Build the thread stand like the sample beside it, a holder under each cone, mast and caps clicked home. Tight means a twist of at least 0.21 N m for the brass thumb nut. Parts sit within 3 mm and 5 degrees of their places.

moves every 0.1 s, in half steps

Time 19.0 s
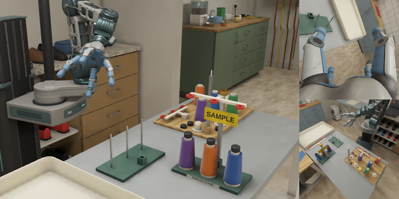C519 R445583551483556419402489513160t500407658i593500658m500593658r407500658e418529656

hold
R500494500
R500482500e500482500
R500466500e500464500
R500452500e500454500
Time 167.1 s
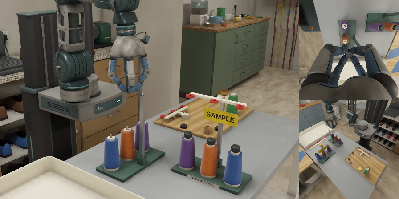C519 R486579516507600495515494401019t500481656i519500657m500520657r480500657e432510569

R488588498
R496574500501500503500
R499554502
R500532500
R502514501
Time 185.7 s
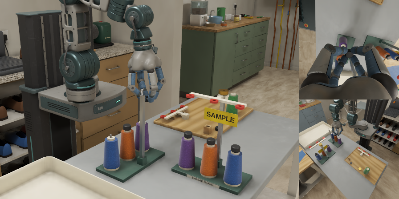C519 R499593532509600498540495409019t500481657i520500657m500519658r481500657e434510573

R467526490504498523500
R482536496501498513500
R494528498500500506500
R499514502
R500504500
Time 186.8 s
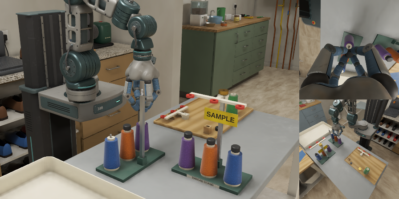C519 R495602531500600500541500409019t500481657i520500657m500519658r481500657e439510570

R499542502t500514493m500475486
R499534502
R499524502
R500518500
R500512500
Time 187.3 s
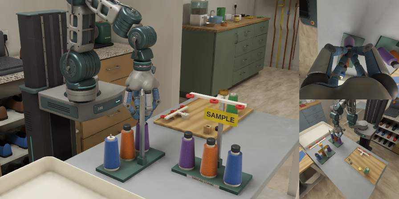C519 R495609531500600500541500409019t500481657i520500657m500519658r481500657e442510568

R498506499
hold
hold
hold
R500504500t500525485i465500475m500461471r536500475
R500510500t500537472i450500453m500448448r550500453
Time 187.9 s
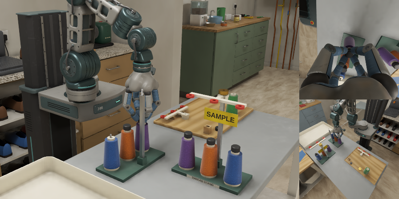C519 R495610531500600500541500409018t500481657i519500656m500519657r481500657e442510567

R500514500t500540467i447500445m500445439r554500444
R500518500
R500522500
R500526500t500539469
R500528500t500539468m500446442r553500443
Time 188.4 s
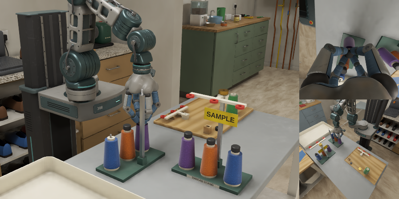C519 R495612531501600499541499409017t500482656i518500656m500518657r482500657e443510567

R500528500
hold
hold
R500512500t500536473i451500453m500449450r550500451
R500498500t500534477i453500459m500451456r548500457
R500494500t500532479i455500463m500453460r546500461
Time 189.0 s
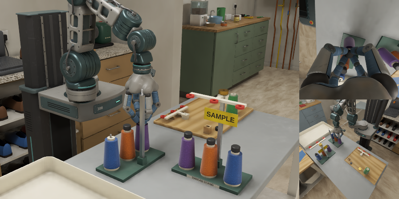C519 R495611531500600499541499409017t500482656i519500656m500519657r482500656e443510567

R500494500t500530480i457500465m500455462r544500464
Rt500530481i458500467m500456465r543500466
Rt500529481i459500468m500457466r542500467
Rt500529482i460500469m500458467r541500468
Rt500528482
Rt500522487i468500479m500467477r533500478
Rt500508496i488500494m500488494r512500494
Rt500499500i501500500m500501500r499500500
Rt500497500i503500500m500503500r497500500
Rt500495500i505500500m500504500r496500500
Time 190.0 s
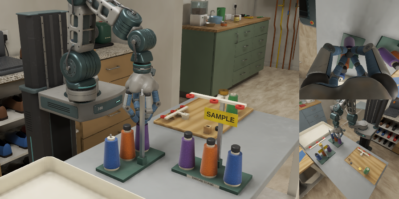C519 R495611531500600500541500409023t500479657i521500657m500521658r479500657e443510567

Rt500491500i509500500m500510499r491500499
Rt500492501m500508500r491500500
Rt500495501i505500500r494500500
hold
hold
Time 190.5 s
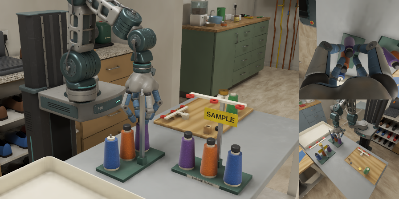C519 R495611531500600500541500409040t500470657i530500657m500530657r470500657e443510567

R500476500e485500501
R504454501501498498500i500500501
R518442504497494490500
R535446509493488485500t500499500i501500500m500501500r499500500
R549464512489482479500i501500500
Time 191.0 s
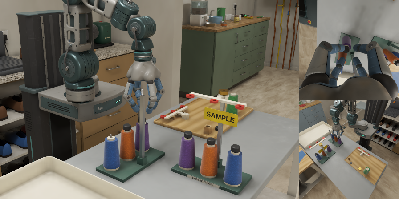C519 R499600532506600497545495411041t500470657i530500658m500530658r470500657e437510570

R555480512486480474500
R559490513486480474500
R559492513484480473500
R561490514482478474500
R559490513482480474500
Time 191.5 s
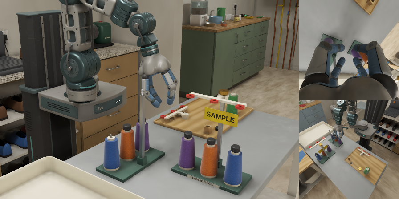C519 R515596535530594487557471423042t500469657i531500657m500531658r469500657e434510573

R559492513482480474500
R559492513479480475500
R557492512479482475500
R561492514479482475500
R570496519484478479500
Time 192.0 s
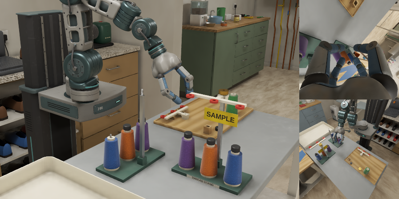C519 R531594539553582479560446441043t500469657i531500657m500531658r469500657e434510574

R577502528492472486500
R574510542499472502500
R565516549501476515500
R557516555499480525500
R548516554499482532500
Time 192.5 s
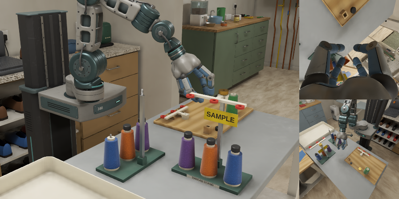C519 R549596550553584489574448458043t500469657i531500657m500531658r469500657e451510572

R545516553498482533500
R545516551498484533500
R545516551499484532500
R545516553501482532500
R543516552501482532500
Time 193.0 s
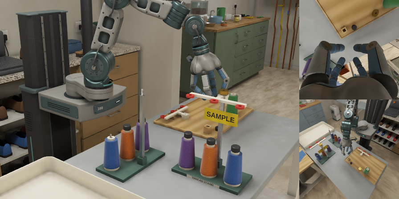C519 R560601564527596495592473472043t500469657i531500657m500531658r469500657e476514576

R545518551502482530500
R543518550504482529500
R539518544505484527500
R527526531504488518500
R517534519500494511500
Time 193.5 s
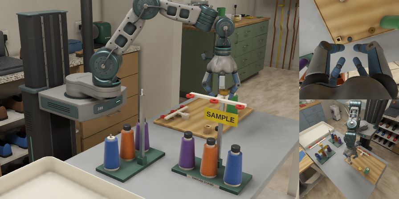C519 R570605576503600500599497485043t500469657i531500657m500531658r469500657e499523581

R506528507500498504500
R501514503
R498504499
hold
hold
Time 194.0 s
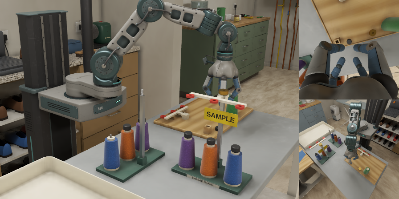C519 R571610577500600500599500487043t500469657i531500657m500531658r469500657e502525581

hold
R500522500
R500546500
R500570500
R498578499
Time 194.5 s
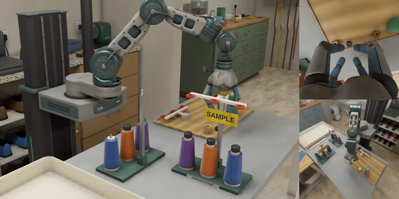C519 R571621577500600500599500487043t500469657i531500657m500531658r469500657e504527581

R498576499
R500566500
R499552502e513524494
R499540502
R499524497
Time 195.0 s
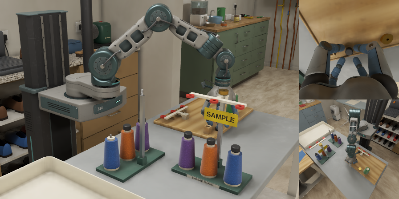C519 R570636577500600500599500487043t500469657i531500657m500531658r469500657e509533580

R501512498
hold
hold
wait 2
Rt500505500i495500500m500495500r504500500
hold
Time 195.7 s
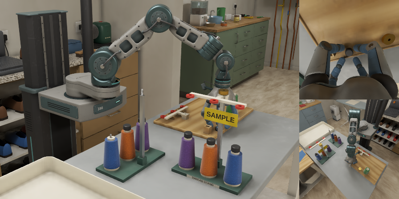C519 R571637577500600500599500487041t500470657i530500657m500530658r470500657e509534580

Rt500505500i495500500m500495500r504500500
Rt500504500i496500500m500495500r504500500
Rt500501500i499500500m500499500r502500500
Rt500504499i494500498m500493498r506500498
Rt500501500i498500500m500499500r502500500
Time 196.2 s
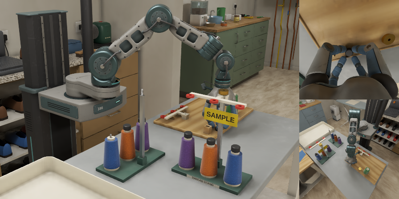C519 R571636577500600500599500487029t500476657i524500657m500524657r475500657e509534580

Rt500505498i492500497m500492497r507500497
R494500504t500500501i501500501m500501501r500500501
R485500512
R482500515t500498501
R488498510
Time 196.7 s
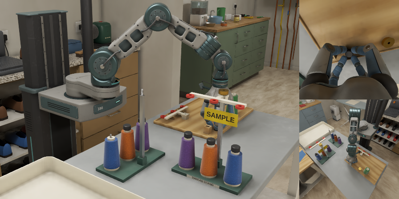C519 R568637579500600500599500487025t500477658i522500657m500522657r477500657e508532581

Rt500496500i505500500m500505500r496500500
R497500501t500496500
hold
hold
R500504500
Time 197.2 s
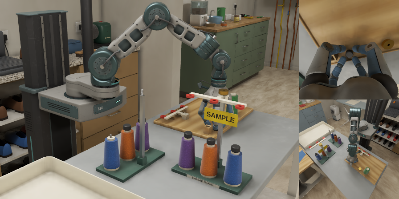C519 R567636579500600500599500487034t500473657i527500657m500527657r474500657e507532581

R503508499
R503510499
R503508499
hold
hold
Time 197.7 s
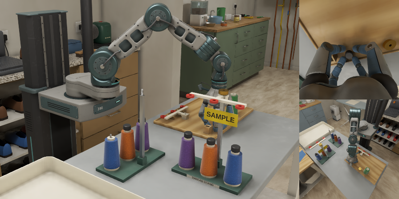C519 R568638579500600500599500487034t500473657i527500657m500526657r474500657e508533581

Rt500505500i496500500m500496500r504500500
hold
Rt500505500i496500500m500496500r504500500
Rt500505500i496500500m500496500r504500500
Rt500505500i496500500m500496500r504500500
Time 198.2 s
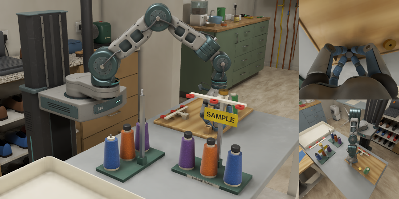C519 R568638579500600500599500487024t500479658i523500657m500522657r478500657e508533581

Rt500501500i496500500m500500501r504500500
Ri495500500r499500500
Rt500505498i495500498m500493497r505500498
Rt500511495i487500493m500484492r514500493
Rt500513494i486500492m500482491r518500491
hold
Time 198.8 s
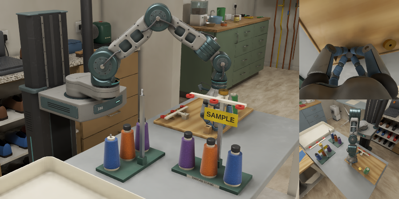C519 R568638579500600500599500487020t500482657i519500657m500521657r480500657e508533581

Rt500511495r516500492
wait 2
R498478499
R496452499
R485428488498496495500
R470420476497490490500
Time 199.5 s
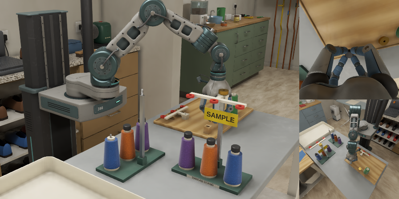C519 R566627578503600499599497489020t500482657i519500657m500521657r480500657e503528581

R449428460495484485500
R433442445492480480500i486500493m499482491r517500492
R425450438489478477500t500513494i483500491m499480490r519500490
R423454436489478477500t500511495i486500493m499482491r517500492
R423456436489478477500m499482491
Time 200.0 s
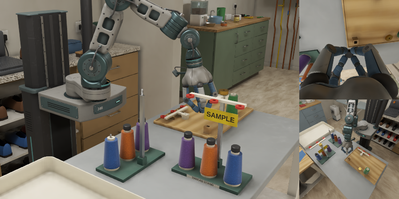C519 R550614564521598494598480506020t500482657i519500657m500521657r480500657e474515574

R423456438487478478500t500512494i484500491m499480490r519500490
R420456439486478480500t500514493i481500490m499478488r521500489
R420456441485478482500i480500489m499477487r522500488
R417458442481478487500m499477487
R416460446480478491500m499477487
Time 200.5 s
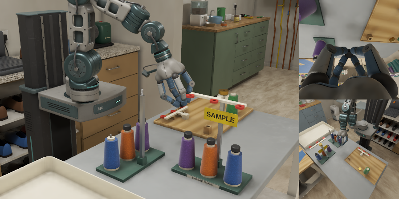C519 R527601546541590486588465532019t500482657i519500657m500520657r480500657e441510572

R414460449481478495500m499477488
R411462452481478499500m499477488
R408464455479478505500m499477488e408506518
R409466458478480509500m499477488
R410468456480480514500m499477488
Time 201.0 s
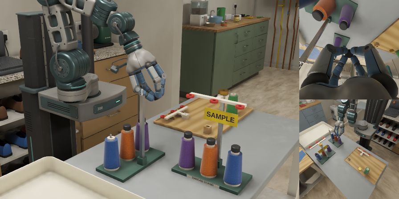C519 R506592535544587479580473553019t500482657i519500657m500520657r480500657e415512576

R412472451485480518500m498477488
R415478441494482523500m498477487
R419486432500486528500m498477487
R433494427508490531500m498477487
R445500424516492531500m498477488
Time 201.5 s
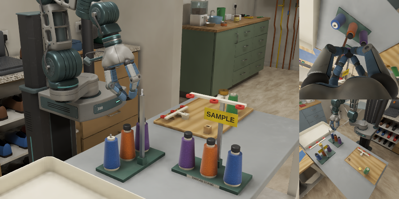C519 R484587519528594481574491566019t500482657i519500657m500520657r480500657e413511579

R455506424521496531500m498477488
R461512426521498531500m498477488
R468524435519500530500m498477487
R476538444516500525500m498477487
R485546465509500516500m498477487
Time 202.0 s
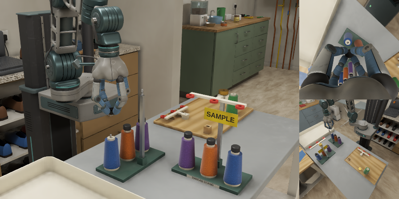C519 R472593501501600500574499568019t500482657i519500657m500520657r480500657e430512559

R494546487t500512494i484501492m498480490r519501490
R498532499t499514493i482501490m498478488r521501488
R502516501498500499500i481501489m498477487r523501487
Rt499512494i484501492m498480490r519501490
R500502500t499510496i487501494m498484492r516501492
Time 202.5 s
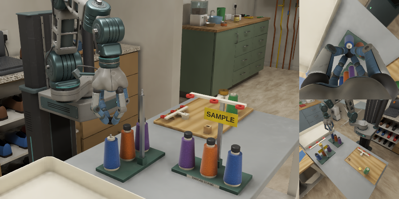C519 R472599500500600500574500568019t500482657i519500657m500520657r480500657e432513556

Rm497483492
R500500500m497483492
Rt499510495m497483492
Rm497483492
R500504500m497483491
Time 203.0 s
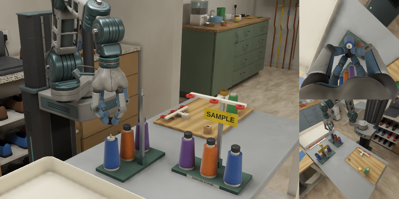C519 R472599500500600500574500568020t500482657i519500657m500521657r480500657e432513556

R500520500m497483491
R497536501i487501493m497483491
R497540501i487501493m497483492r516501492
R498534499i487501493m497483492r516501492
R498526499m497483492r516501492
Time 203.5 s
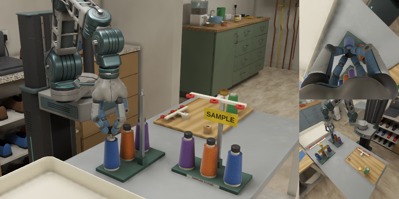C519 R472607500500600500574500568020t500482657i519500657m500521657r480500657e433513554

R500518500m497483491
R499510502i487501494m497483491r516501492
R500506500i487501494m497483491r516501492
Ri487501494m497483492
Ri487501494m497483492
Rm497483491
